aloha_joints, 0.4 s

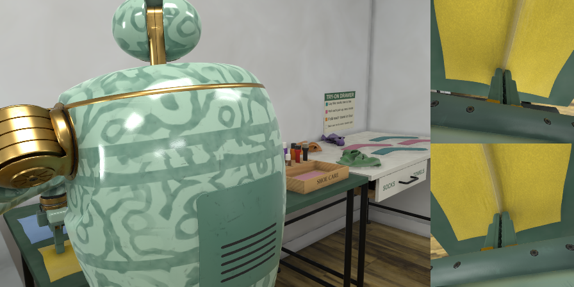R joints 75 20 -86 97 101 -107 27, 444 -46 31, 0 1 -100, 99 -11 0, 2. L joints 62 27 -68 100 100 -122 10, 462 114 31, 0 1 -100, -99 10 0, 2. Torso joints 301. Base. Camera -490 350 466, 75 -64 -18, -65 -76 -3
[1.077, 0.473, -1.182, 1.743, 1.744, -2.126, 0.173, 0.02, 1.302, 0.350, -1.500, 1.698, 1.764, -1.863, 0.467, 0.02, 0.301, 0.000, 0.000, 0.000]

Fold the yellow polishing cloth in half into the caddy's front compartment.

[1.210, 0.497, -1.212, 1.804, 1.925, -2.200, 0.286, 0.00, 1.416, 0.363, -1.495, 1.762, 1.912, -1.928, 0.545, 0.00, 0.301, 0.000, 0.000, 0.000]
